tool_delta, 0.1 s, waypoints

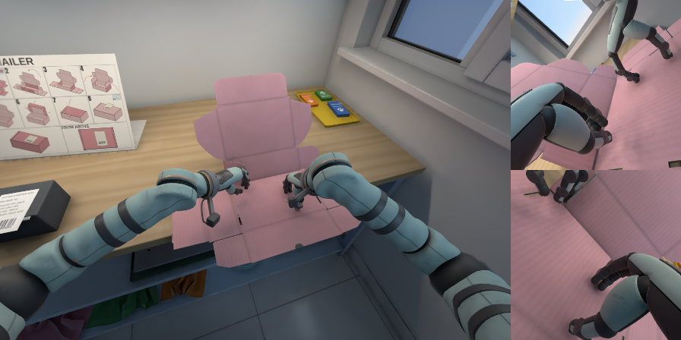R 117 469 350, 2 100 -5, -31 5 95, 52, tips 13 7 104, 18 71 105, 3 72 105. L -24 444 363, 29 91 30, -63 41 -66, 6, tips 13 -30 104, 18 -49 106, 4 -49 104. Base. Head -7 33. Camera 1286, 2 72 70, 100 -3 0

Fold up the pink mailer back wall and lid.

R499500513503500500506t500500500i501507500m500507502 L476539480497507480499t500500500i500500500m500500500 B501500500
